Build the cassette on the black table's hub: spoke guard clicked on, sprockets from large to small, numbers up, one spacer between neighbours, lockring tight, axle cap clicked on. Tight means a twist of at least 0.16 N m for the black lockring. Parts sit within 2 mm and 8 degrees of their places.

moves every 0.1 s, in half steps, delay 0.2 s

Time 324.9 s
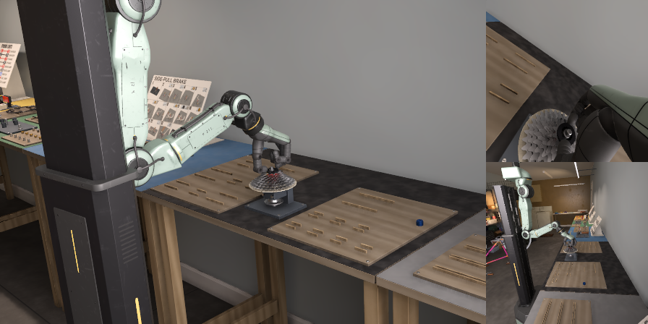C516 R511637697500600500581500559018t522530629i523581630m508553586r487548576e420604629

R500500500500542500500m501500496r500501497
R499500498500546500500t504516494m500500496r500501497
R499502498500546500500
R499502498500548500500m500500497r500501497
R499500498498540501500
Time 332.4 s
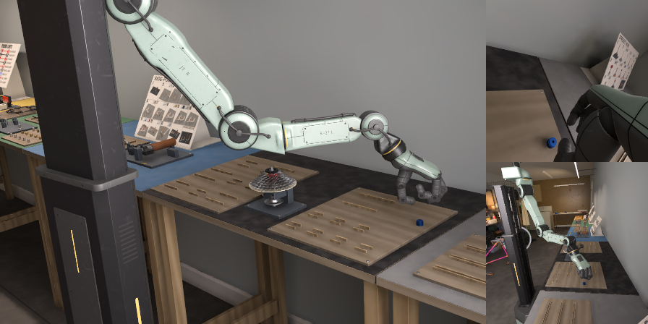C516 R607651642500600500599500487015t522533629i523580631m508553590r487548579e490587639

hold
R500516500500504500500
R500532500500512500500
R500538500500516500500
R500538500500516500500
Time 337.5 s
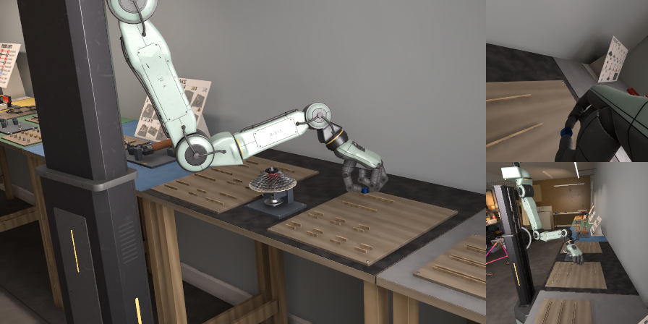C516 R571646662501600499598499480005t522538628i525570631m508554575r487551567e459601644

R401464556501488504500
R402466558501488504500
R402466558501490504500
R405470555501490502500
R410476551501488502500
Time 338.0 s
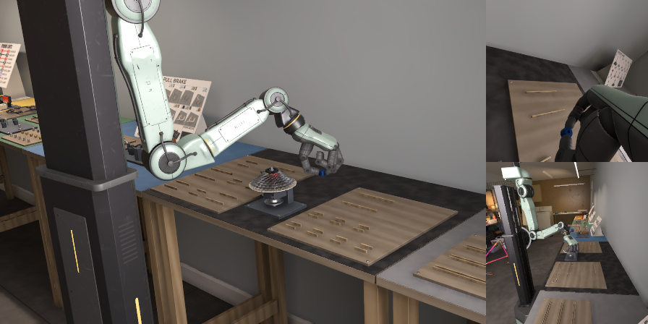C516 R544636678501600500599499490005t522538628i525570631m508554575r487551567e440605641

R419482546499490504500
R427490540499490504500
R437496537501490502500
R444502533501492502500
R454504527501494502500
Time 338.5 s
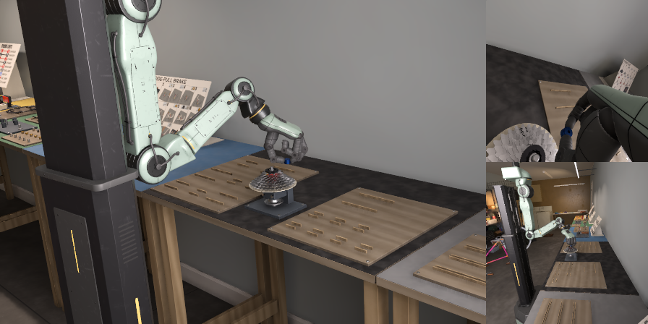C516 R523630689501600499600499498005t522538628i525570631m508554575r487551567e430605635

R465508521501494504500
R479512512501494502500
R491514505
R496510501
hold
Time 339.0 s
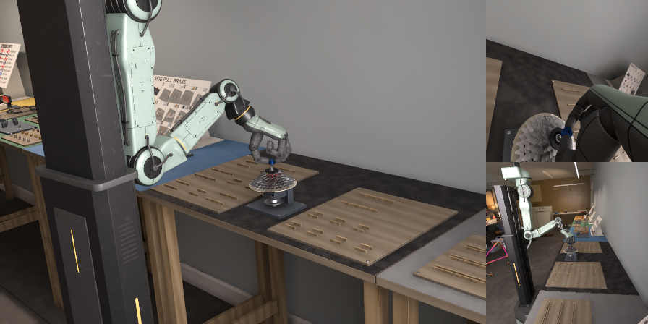C516 R511632696501600499600499505005t522538628i525570631m508554575r487551567e427605631

hold
hold
R502502499501500502500t501509497i502489494m500499502r500500501
R502504499t502515494i503485491
R500506500i503484491m500500501
Rt502516494i502484490m500500499r500501500
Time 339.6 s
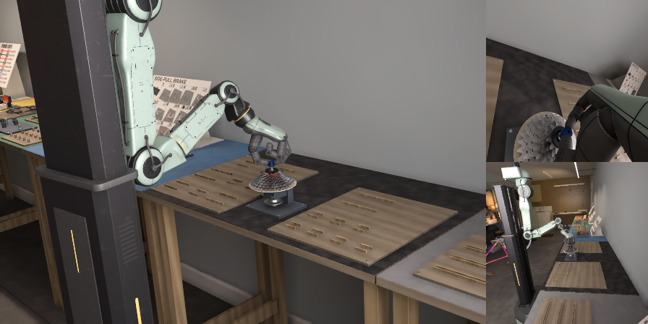C516 R511633696500600500600500505005t522538628i525570631m508554576r487551567e426605631

R500504500
R500504500m500500499
R500506500
R500506500
R500504500
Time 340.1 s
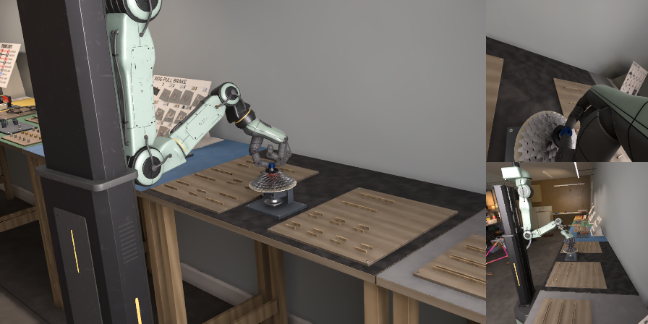C516 R511635696500600500600500505004t523539629i524569631m508554576r487552568e426605630

R500504500
hold
hold
hold
hold
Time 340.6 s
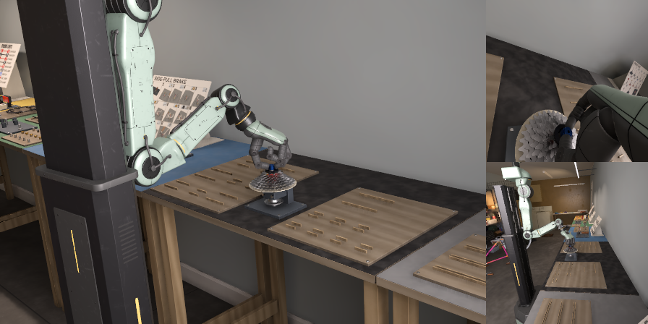C516 R511636696500600500600500505004t523539629i524569631m508554576r487552568e426605630

R500504500
R500506500
R500506500
R500510500
R500512500
R500512500t502517493i504483489r500500499
R499514503i504482489
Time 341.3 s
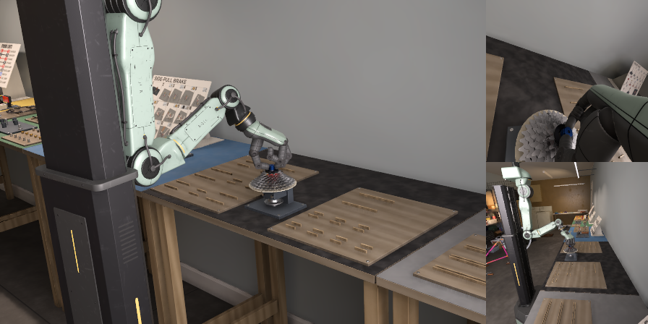C516 R511636696500600500600500505004t523538628i524569630m508554576r487552568e426605630

R499516503t502518492
R498518501
R498520501
R501502502500500500500t502519491i504483491
hold
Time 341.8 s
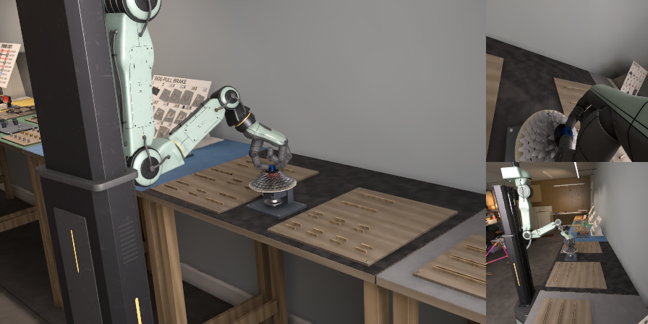C516 R511637696501600501600499505004t523538628i524569630m508554576r487552567e425604630

hold
hold
R501504502499500503500
hold
hold
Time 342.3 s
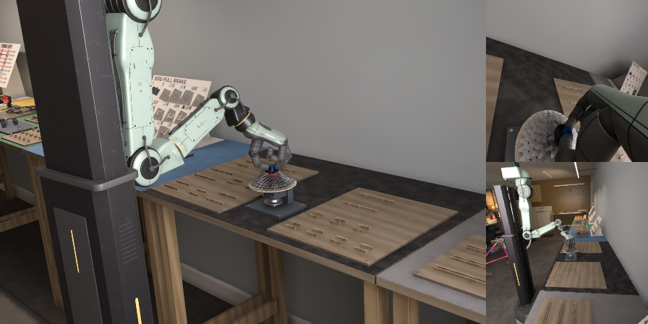C516 R511636696501600501600499505004t523538628i524569630m508554576r487552567e425605629

R499502503
R498498501
R501496502
R501494502t502517492
R500492500
R500490500t501516492i503484490
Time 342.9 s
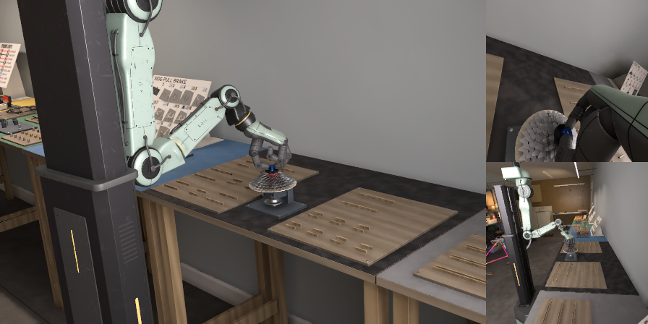C516 R511636696500600500600500505004t523538629i524569631m508554576r487552567e425605630

Rt501514493i503485491
Rt501513494i501487491
Rt502512494i498488492
Rt503511495i501489493
Rt502509496i501491494
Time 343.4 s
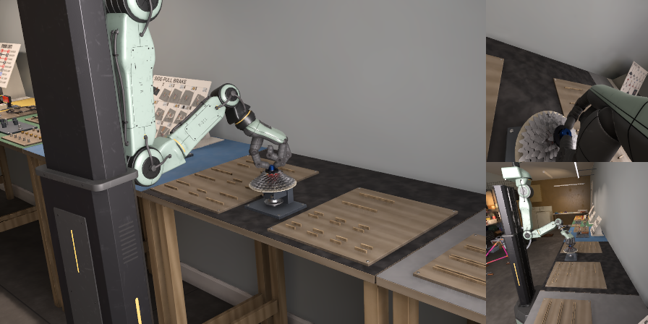C516 R511635696500600500600500505004t521539629i526569632m508554576r487552567e426605630

R500498500t501504498i501496497
R500500500t499500500i501500500
R500502500t499499500i500501500
hold
Rt500499500i500501500
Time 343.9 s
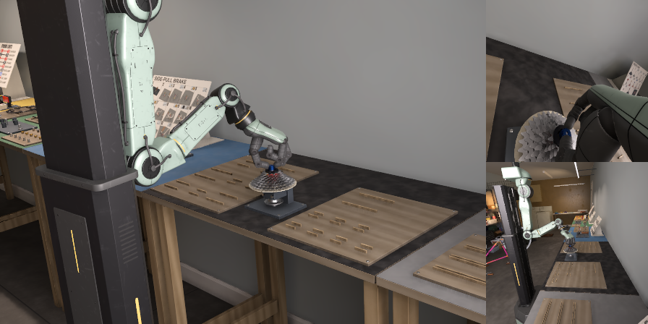C516 R511635696500600500600500505005t521537630i526570632m508554576r487552567e426605630

Rt500498500i500502500
R497486499t501494501i500507500m500499502r500499502
R495466498t501491499i499510499m500499507r500498506
R494456494500490500500t501493500i498509499m500498509r500499506
R490458491500476500500t500498499m500499508r500499507
R487464488501462502500t500502500i498502500m500500506r500499506
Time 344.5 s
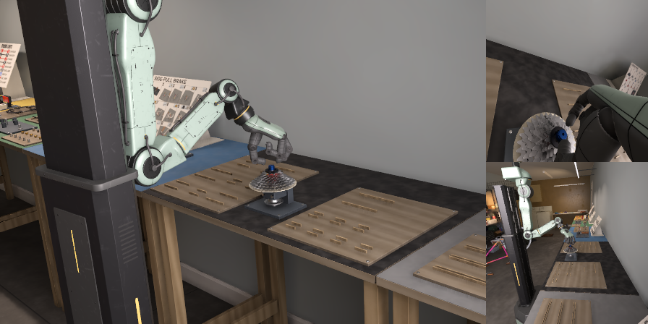C516 R511630696500600500600500506017t522529629i525579631m508552581r487550571e426605630

R484466484501452502500m500501504r500499505
R483468483500446500500r500499503
R481470481500446500500
R483476483500450500500m500500501
R487482488500456500500
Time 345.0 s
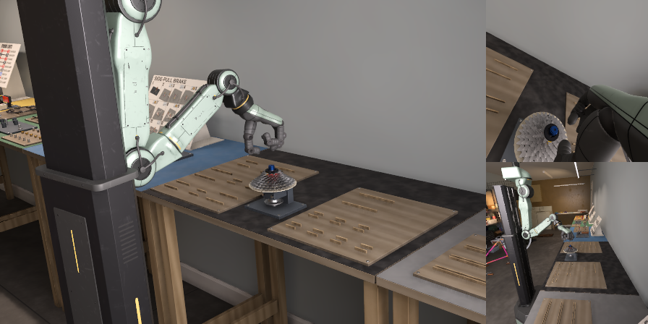C516 R507621692500600500591500541018t522530629i523582631m508552589r487549579e421604629

R491490493500472500500
hold
hold
R500500500
hold
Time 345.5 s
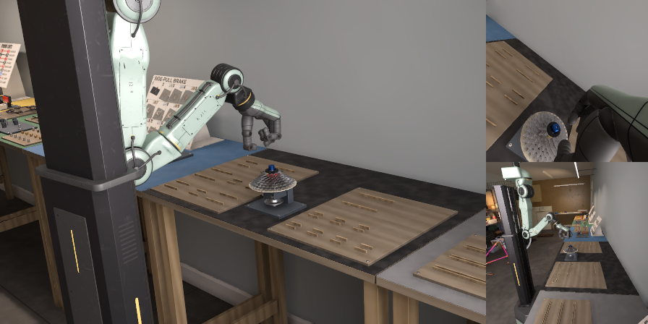C516 R504617689500600500573500568018t522530629i523582631m508552590r487548579e419604631

hold
hold
hold
hold
hold
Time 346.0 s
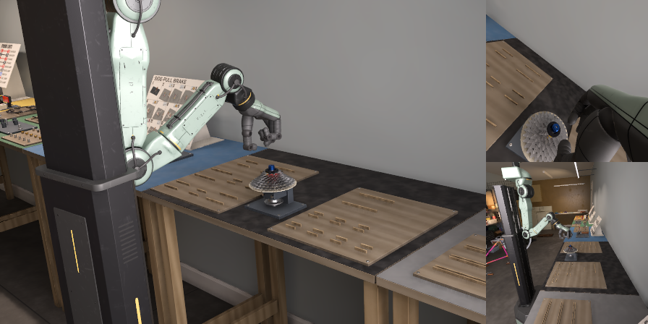C516 R504617689500600500573500568018t522530629i523582631m508552590r487548579e420604631

hold
hold
hold
hold
hold
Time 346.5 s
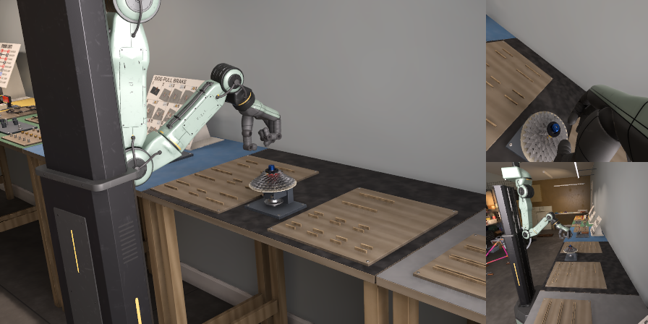C516 R504617689500600500573500568018t522530629i523582631m508552590r487548579e420604631

done
